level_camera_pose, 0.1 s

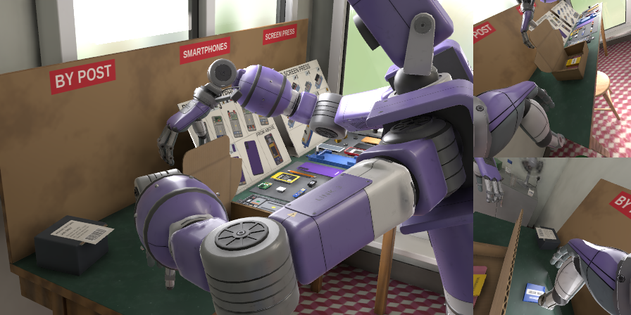R -114 472 1301, 1 100 -1, -88 0 -47, 66, tips 15 6 124, 21 87 126, 4 87 125, -12 88 122. L -113 541 890, 0 100 -1, 20 -1 -98, 58, tips 15 -10 124, 21 -83 125, 4 -83 125, -13 -84 122. Base. Camera 662, 1 34 94, 100 -2 0
R471618575501600499412500453066t500500500i500500500m500500500r500500500 L472635472500600499520499402058t500500500i500500500m500500500r500500500 B500500500

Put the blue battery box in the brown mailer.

R467631577500600500419500441066t500499500 L472635472500600499520500402058r500499500
